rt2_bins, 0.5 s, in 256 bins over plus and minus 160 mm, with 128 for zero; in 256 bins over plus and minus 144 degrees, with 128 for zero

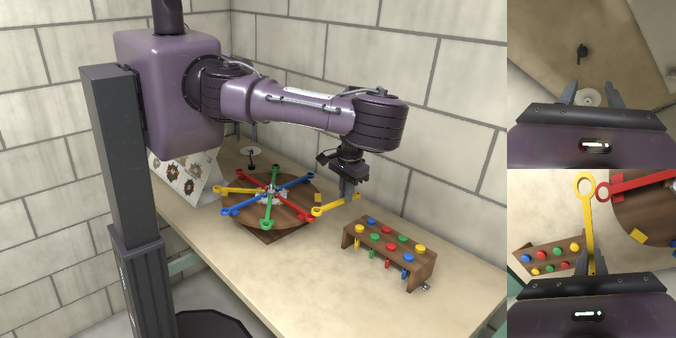R 419 -273 172, 5 1 -100, 8 100 1, 11. L 472 340 122, 0 0 -100, -76 65 0, 52. Base. Camera -287 -877 743, 48 74 -47, 83 -55 -1

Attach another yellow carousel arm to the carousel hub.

0 110 181 126 127 130 182 255 128 128 128 128 128 128 135 128 128 128
